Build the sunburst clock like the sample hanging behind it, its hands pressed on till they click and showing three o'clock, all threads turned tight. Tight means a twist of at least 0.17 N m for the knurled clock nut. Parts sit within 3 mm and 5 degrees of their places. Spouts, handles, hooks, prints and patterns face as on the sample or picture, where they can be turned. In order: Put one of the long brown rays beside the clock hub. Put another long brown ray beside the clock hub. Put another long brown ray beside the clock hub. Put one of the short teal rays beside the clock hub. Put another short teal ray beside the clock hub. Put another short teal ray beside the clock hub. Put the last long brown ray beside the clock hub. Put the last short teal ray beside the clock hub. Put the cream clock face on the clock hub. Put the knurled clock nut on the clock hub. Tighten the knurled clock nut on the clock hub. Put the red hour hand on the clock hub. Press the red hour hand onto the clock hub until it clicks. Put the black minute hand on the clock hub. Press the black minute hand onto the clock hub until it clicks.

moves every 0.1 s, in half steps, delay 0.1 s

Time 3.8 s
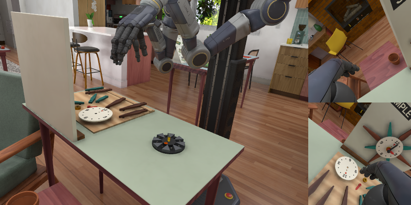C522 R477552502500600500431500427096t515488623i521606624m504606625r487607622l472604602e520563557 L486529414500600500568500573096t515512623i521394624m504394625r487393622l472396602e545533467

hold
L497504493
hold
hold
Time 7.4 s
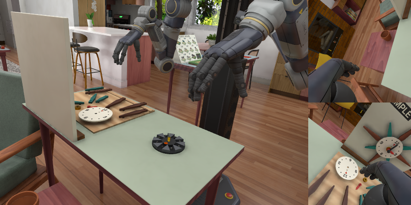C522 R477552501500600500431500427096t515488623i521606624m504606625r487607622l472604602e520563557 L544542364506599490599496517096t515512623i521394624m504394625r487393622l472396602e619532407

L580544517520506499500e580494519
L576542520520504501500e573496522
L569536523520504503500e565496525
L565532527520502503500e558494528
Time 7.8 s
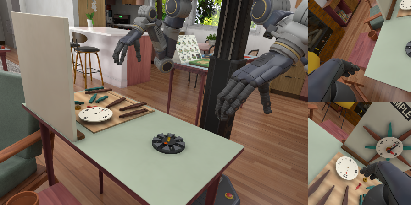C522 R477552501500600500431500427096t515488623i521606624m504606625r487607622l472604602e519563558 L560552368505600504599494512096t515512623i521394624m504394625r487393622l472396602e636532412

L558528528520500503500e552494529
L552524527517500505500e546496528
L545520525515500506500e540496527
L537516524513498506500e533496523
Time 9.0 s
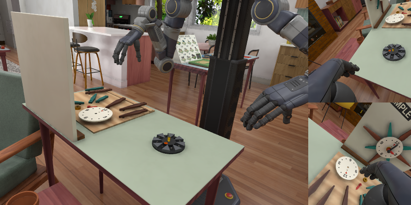C522 R477552501500600500431500427096t515488623i521606624m504606625r487607622l472604602e519563557 L578561379497597526599500512096t515512623i521394624m504394625r487393622l472396602e653530424

hold
hold
hold
L501496504
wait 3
Re492494515
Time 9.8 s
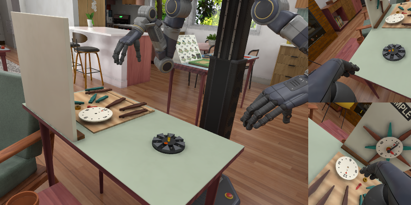C522 R477552501500600500431500427096t515488623i521606624m504606625r487607622l472604602e519563557 L578560379497597526599500512096t515512623i521394624m504394625r487393622l472396602e653530424

Re480486539
Re471476556
Re468470562
Re466464561
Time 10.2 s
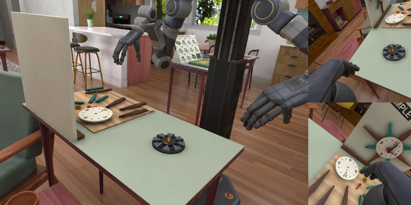C522 R477552501500600500431500427096t515488623i521606624m504606625r487607622l472604602e514558568 L578560379497597526599500512096t515512623i521394624m504394625r487393622l472396602e653530424

Re464460561
Re462454561
Re462448559
Re463442555
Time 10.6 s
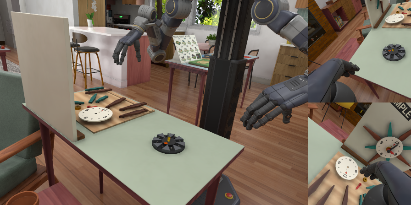C522 R477552501500600500431500427096t515488623i521606624m504606625r487607622l472604602e505548582 L578560379497597526599500512096t515512623i521394624m504394625r487393622l472396602e653531424

Re464438551
Re464432547
Re465428543
Re468430535
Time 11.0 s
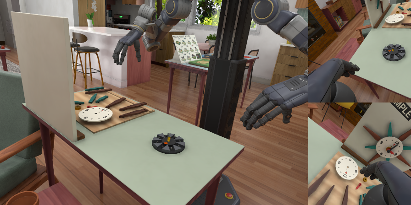C522 R477552502500600500431500427096t515488623i521606624m504606625r487607622l472604602e499537590 L578560379497597526599500512096t515512623i521394624m504394625r487393622l472396602e653530424

Re480454521
hold
hold
hold
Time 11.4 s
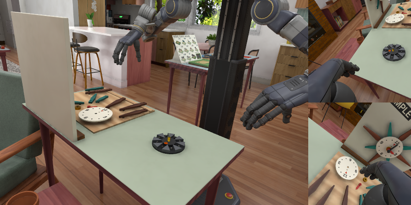C522 R477552501500600500432500427096t515488623i521606624m504606625r487607622l472604602e495527595 L578560379497597526599500512096t515512623i521394624m504394625r487393622l472396602e653530424

Rr500499500
Ri501500500m501500500r500480501l501492504
Ri502500500m502500500r501448487l503463506
Ri502500500r502438457l507439486
Rr502459447l506447460
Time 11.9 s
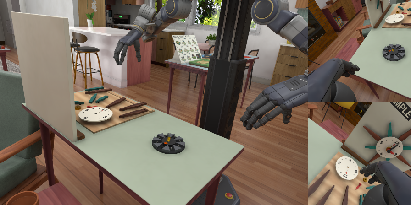C522 R477552501500600500432500427096t515488623i522605624m505606625r488567616l474579609e495527595 L578560379497597526599500512096t515512623i521394624m504394625r487393622l472396602e653530424

Rr502486461l504474456
Rr501499487l500496474
Rr500500498l500500492
R502502502500498500500t500504501i500493501m500496500r500500497l501501495
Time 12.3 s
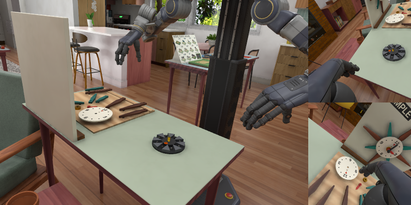C522 R477552501500600500432500427096t515488623i523606624m506606625r490540569l478539564e495527595 L578560379497597526599500512096t515512623i521394624m504394625r487393622l472396602e653530424

R504514503500488500500t500512501i500485501m500488500
R506530503500476500500i501486501m500488500
R510546502500462500500t500513500i501489500m500488500l500500499e525460536
R512556502500450500500t500512500i500489500m500488500e497414542
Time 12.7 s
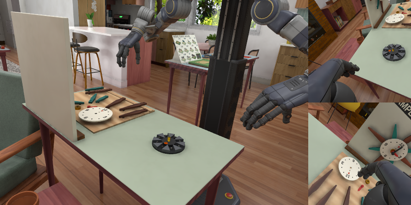C522 R478557501500600500442500419079t515499624i524591626m506595625r490540566l479539560e499523600 L578560379497597526599500512096t515512623i521394624m504394625r487393622l472396602e653530424

R512560504498448500500t500513500i500489500m500488500e477396531
R510562504498448500500t500513500i500489500m500488500e468418511
R510562502498448500500t500505500i500495500m501494500e462446494
R510558502498450500500t500503500i500497500m501495500
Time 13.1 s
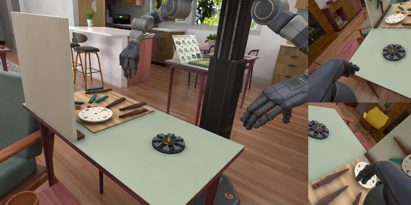C522 R480570501500600500479500402049t515514624i524577626m506580625r490540566l479539560e492506603 L578560379497597526599500512096t515512623i521394624m504394625r487393622l472396602e653530424

R510554504500454500500t500503500m500496500
R510552502500456500500t500499500i500499500m500499500
R510552502500454500500t500505499i500496499m500498499l500500499
R512554502498452502500t500502500i500499500m500499500l500500499
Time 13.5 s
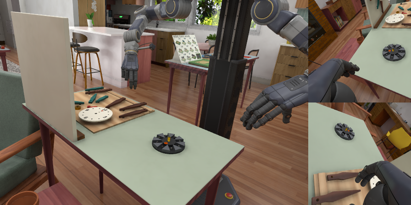C522 R482583501501600500514500401045t515516624i524576626m506577625r490540566l479539560e484504598 L578560379497597526599500512096t515512623i521394624m504394625r487393622l472396602e653531424

R512556502498450502500t500506500i500497500m500497500
R512554502500452500500t500500501i500502500m500500501l500500501
R510546502500458500500t500499500
R506534501500468500500i500502500m500501500
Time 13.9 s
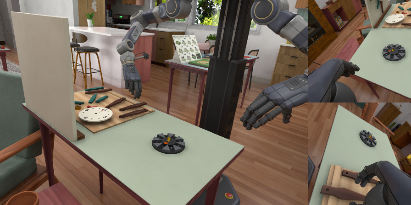C522 R484594502501600500545500411039t515520624i524573625m506574625r490540566l479539559e481511593 L578560379497597526599500512096t515512623i521394624m504394625r487393622l472396602e653531424

R504518501500484500500
hold
hold
hold
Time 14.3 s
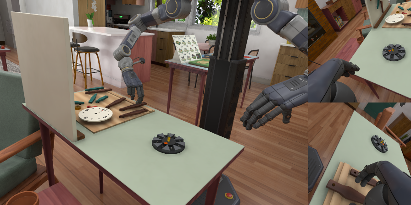C522 R485599501501600500557500418042t515518624i524575625m506575625r490540566l478539560e479515590 L578560379497597526599500512096t515512623i521394624m504394625r487393622l472396602e653531424

hold
R500518500500498502500
R498536500
R500534500
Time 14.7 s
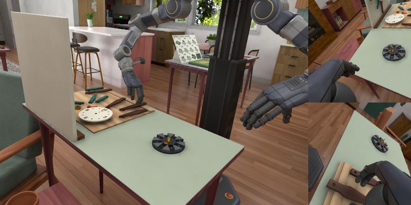C522 R485601501500600500558500419042t515518624i524575625m506575625r490540566l478539560e480518588 L578560379497597526599500512096t515512623i521394624m504394625r487393622l472396602e653531424

R500522502e499508494
R502514502
R502508502
R500506502
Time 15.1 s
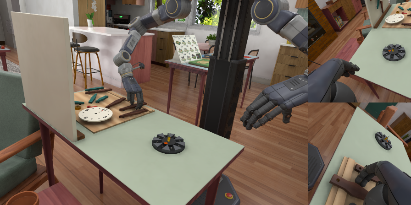C522 R485606501500600500558500418042t515518624i524575625m506575625r490540566l478539560e480519588 L578560379497597526599500512096t515512623i521394624m504394625r487393622l472396602e653530424

hold
hold
R500500502t500504500i500496500m500496500
R500496502t500505500
Ri500495500m500495500
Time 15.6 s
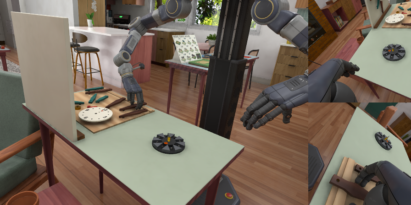C522 R485606501500600500558500419038t515520624i524573625m506573625r490540566l478539560e480519588 L578560379497597526599500512096t515512623i521394624m504394625r487393622l472396602e653530424

Rt500504500i500495500m500495500
Rt500503500i500495500m500495500
Rt500503500i500495500m500495500
Rt500504500i500495500m500495500
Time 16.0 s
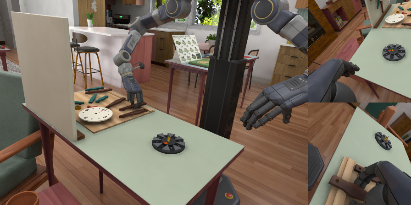C522 R485605501500600500558500418027t515524624i524567625m506567625r490540566l478539560e480519588 L578560379497597526599500512096t515512623i521394624m504394625r487393622l472396602e653530424

Ri500495500m500495500
Rt500499500i500495500m500495500
Rt500504499i500499499m500499499l501500499
R502496502t501510498i499497499m500498499r500501498l501500498
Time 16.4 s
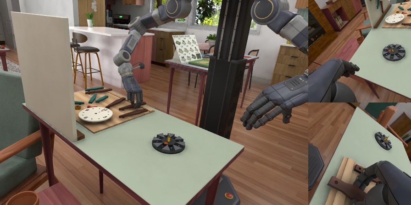C522 R485605501500600500558500418023t515524625i524562626m506562626r490540566l478539560e480519588 L578560379497597526599500512096t515512623i521394624m504394625r487393622l472396602e653530424

R502484502t501517496i499496498m500496498r500500497l501500497
R503468496t501515496i499494498m499494497r500500497
R508448473500498500500i499492498m499492497r500500497l500500497
R515438446500494500500r500500497e455472462
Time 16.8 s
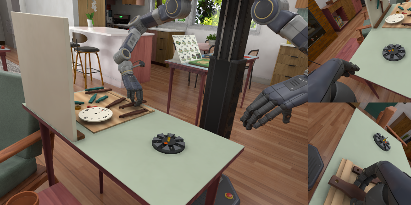C522 R485600500500600500558500418020t516528624i524564625m506563625r490540563l479539557e478516587 L578560379497597526599500512096t515512623i521394624m504394625r487393622l472396602e653530424

R520452414500494500500r500500497l500500498e439484427
R526472391500494500500m500493498r500500497l501501498
R529486381500492500500
R529494379500492502500r500501497l500501498e459518376
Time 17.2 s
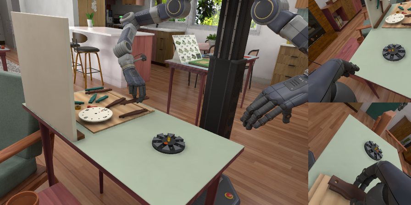C522 R490591479500600501562501422020t515527624i524563625m506563625r490540559l479540554e465515567 L578560379497597526599500512096t515512623i521394624m504394625r487393622l472396602e653530424

R531498381498492502500e470512374
R531500383498492500500e484514374
R529500381498492500500r499501499l500501498e498514374
R529498381498494502500e510512374
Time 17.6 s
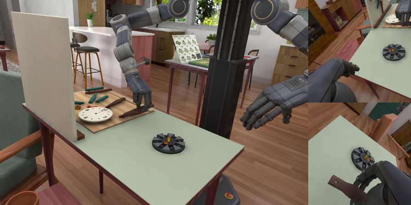C522 R496591452500600501567501426020t515527624i524563625m506563626r491541557l479541552e460518538 L578560379497597526599500512096t515512623i521394624m504394625r487393622l472396602e653530424

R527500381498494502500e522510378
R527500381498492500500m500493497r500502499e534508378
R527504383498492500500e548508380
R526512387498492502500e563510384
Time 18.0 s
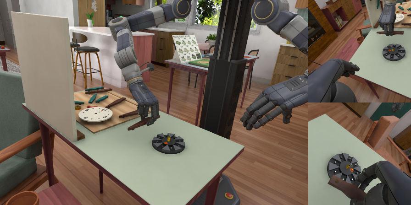C522 R503591425500600501571501430020t515527624i524563625m506563625r490542556l478542551e468520510 L578560379497597526599500512096t515512623i521394624m504394625r487393622l472396602e653531424

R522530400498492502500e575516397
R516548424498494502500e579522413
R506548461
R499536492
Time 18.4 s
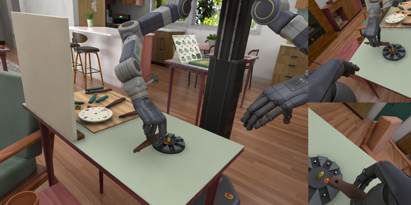C522 R507598406500600501574501433020t515527624i524563625m507562625r490543556l478542551e480522494 L578561379497597526599500512096t515512623i521394624m504394625r487393622l472396602e653531424

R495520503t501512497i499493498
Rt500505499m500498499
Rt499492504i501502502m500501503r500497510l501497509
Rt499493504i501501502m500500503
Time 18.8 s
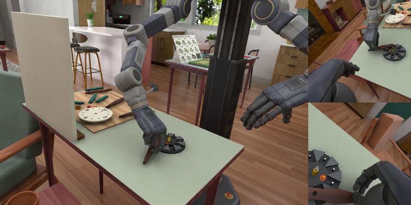C522 R507603404499600500574501433000t516541621i523555623m506555623r490543556l478542551e484525492 L578560379497597526599500512096t515512623i521394624m504394625r487393622l472396602e653531424

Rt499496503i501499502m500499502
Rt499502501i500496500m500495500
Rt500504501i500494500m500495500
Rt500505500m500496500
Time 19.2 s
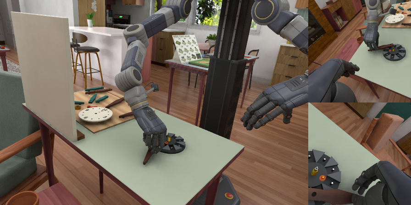C522 R507603404499600500574501433002t515537624i524554626m506553625r490540566l479539560e484525492 L578560379497597526599500512096t515512623i521394624m504394625r487393622l472396602e653531424

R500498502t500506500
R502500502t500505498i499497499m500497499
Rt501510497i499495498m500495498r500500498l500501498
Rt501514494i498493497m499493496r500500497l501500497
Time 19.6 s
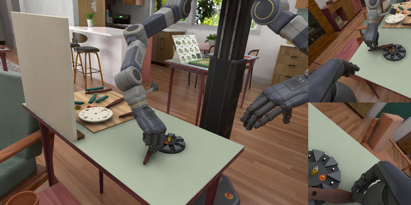C522 R507603404499600500574501433000t515541625i524551625m506550625r490540566l479539560e484525492 L578560379497597526599500512096t515512623i521394624m504394625r487393622l472396602e653531424

Rt501515494i498493497r500500497l501500497
R499496504t501511495i499496498m499496497
R499490504500498498500t501498499i501506500m500507500r500500501l500500501
R499486508501494496500t500483501i501519501m501516501r500500502
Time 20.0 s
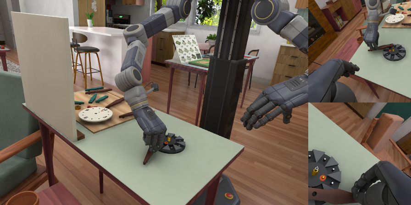C522 R507602404499600500575501433000t515543623i524550625m506550624r490540563l479539556e484525492 L578560379497597526599500512096t515512623i521394624m504394625r487393622l472396602e653531424

R500488514501488494500t500476501i501521501m500520501l500500503
R501492518501486494500i500518500m500519501r500500502
R501496518503486494500i499510499
R499498520503486492500i499504500
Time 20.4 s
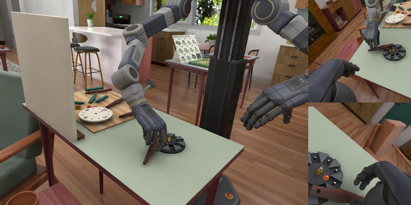C522 R507601407503600501580498440036t515521624i525572625m506572625r490540565l479539559e484525492 L578560379497597526599500512096t515512623i521394624m504394625r487393622l472396602e653531424

R501496520503486492500
R501498520503486494500
R501498520503486494500
R501498520503486492500
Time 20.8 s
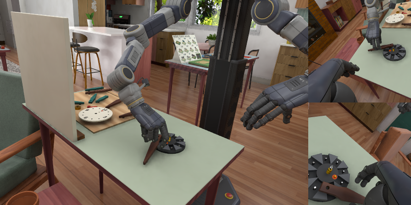C522 R508600411508600505586495449041t515519624i524574626m506575625r490540566l479539560e485525491 L578560379497597526599500512096t515512623i521394624m504394625r487393622l472396602e653531424

R501498518503486492500
R502496514503490496500
R501496508
hold
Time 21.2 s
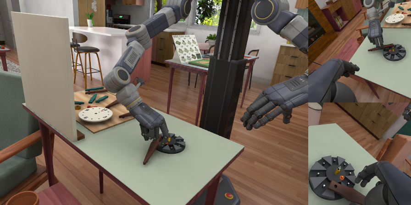C522 R508600414511599507590493457041t515519624i524574626m506575625r490540566l479539560e487525489 L578560379497597526599500512096t515512623i521394624m504394625r487393622l472396602e653531424

hold
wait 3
R501498506
hold
R501498506
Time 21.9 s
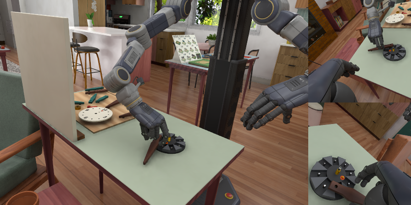C522 R508600414511599508590493457041t515519624i524574626m506575625r490540566l479539560e487525489 L578560379497597526599500512096t515512623i521394624m504394625r487393622l472396602e653531424

hold
hold
R500510502500498500500t500503501i500495500m500496500
R500520502t500505501i500494500m500495500
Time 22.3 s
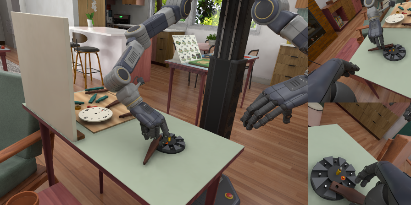C522 R508600414511599508590493457041t515519624i524574626m506575625r490540566l479539560e488525489 L578560379497597526599500512096t515512623i521394624m504394625r487393622l472396602e653531424

R502522502500498500500t500505500i500494500m500495500
R499518504t500506500i500494500m500495500
Rt500506500i500494500m500495500
R501500504t500505500i500493500m500495500
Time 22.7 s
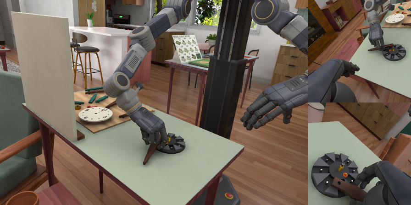C522 R508605414511599508590493458027t515525625i524566626m506568626r490540566l479539560e492526486 L578560379497597526599500512096t515512623i521394624m504394625r487393622l472396602e653531424

Rt500501500i500498500m500495500
Rt500503499i499497499m500499499
Rt500510497i499495498m500498498r500500499l500500499
R500494502498502500500t501515496i499493498m500496498r500500497l500500497
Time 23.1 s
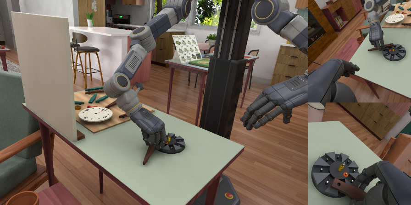C522 R508605414511599508590493458024t515526625i524564626m506565625r490540566l479539560e492526486 L578560379497597526599500512096t515512623i521394624m504394625r487393622l472396602e653531424

R500484498498506502500t501517496i499491498m500493498
R502482490497516508500i499491497r500500497l501500497
R503490478494530513500r500500497l501501497e463498530
R506498473492534513500e474498524
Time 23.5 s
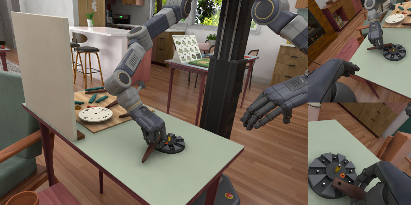C522 R508603412508600505586496450022t515528625i524564626m506565625r490540562l479539556e485526492 L578560379497597526599500512096t515512623i521394624m504394625r487393622l472396602e653531424

R506498475492530511500t502515496r500500497l500500498e486498512
R505500483495520507500r500501497l500500498
R501498494497508504500
hold
